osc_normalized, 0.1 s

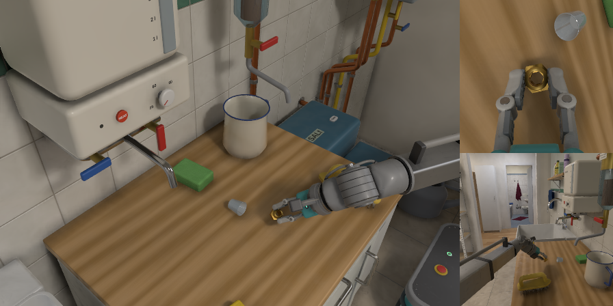R 558 727 912, 69 27 -67, 72 -34 60, 19. Camera 246 1290 1613, 49 -59 -64, -76 -65 1

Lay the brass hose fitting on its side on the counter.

[0.001, 0.022, 0.004, -0.180, -0.051, 0.084, 0.69]
